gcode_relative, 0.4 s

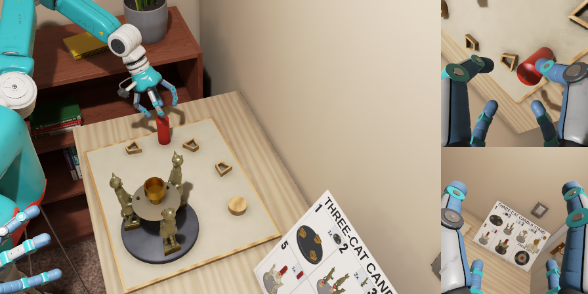R 404 -172 483, 74 67 -7, 63 -73 -25, 126, tips 0 -73 123, 72 0 123, 0 72 123, -72 0 123. L 330 484 149, 44 -17 -88, -83 -46 -32, 66, tips 0 40 123, 40 0 124, 0 -39 123, -39 0 123. Base. Camera 674 -409 1024, -12 66 -74, 98 21 2

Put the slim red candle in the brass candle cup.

T2 G91 G1 X0.3 Y0.4 Z-5.5 A0.0 B0.0 C0.0 S62.1
T2 M100 (thumb) 0.0 -2.2 0.0
T2 M100 (index) -4.3 0.0 -1.0
T2 M100 (middle) 0.0 3.7 -1.0
T2 M100 (ring) 3.7 0.0 0.0
